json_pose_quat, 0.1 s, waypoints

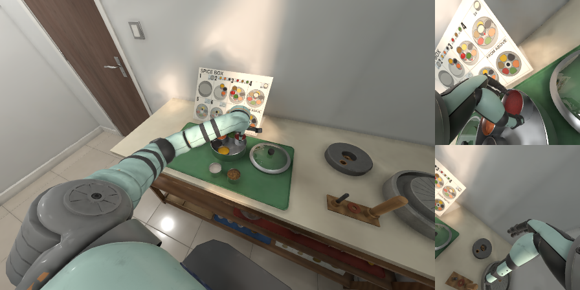R 522 -139 537, 0 0 -100, 100 0 0, 81, tips 13 -10 103, 18 89 104, 3 90 105. L 594 241 79, 0 -1 -100, -91 -42 0, 33, tips 13 -8 104, 13 -70 105, 5 -38 53. Base. Head 32 42. Camera 119 45 569, 56 39 -73, 52 -85 -6
{"right": {"position": [0.522, -0.139, 0.537], "rotation": [0.001, 0.707, 0.707, -0.002], "gripper": 0.081, "thumb": [0.013, -0.010, 0.103], "index": [0.018, 0.089, 0.104], "middle": [0.003, 0.090, 0.105]}, "left": {"position": [0.594, 0.241, 0.079], "rotation": [0.003, 0.842, -0.540, 0.001], "gripper": 0.033, "thumb": [0.013, -0.008, 0.104], "index": [0.013, -0.070, 0.105], "middle": [0.005, -0.038, 0.053]}, "base": [0.000, 0.000, 0.000], "head": [0.556, 0.731]}

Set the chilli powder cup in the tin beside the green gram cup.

{"right": {"rotation": [0.000, 0.707, 0.707, -0.001]}, "left": {"position": [0.594, 0.241, 0.057], "rotation": [0.003, 0.841, -0.540, 0.001], "gripper": 0.018, "thumb": [0.014, -0.019, 0.104], "index": [0.014, -0.058, 0.105]}, "head": [0.549, 0.728]}
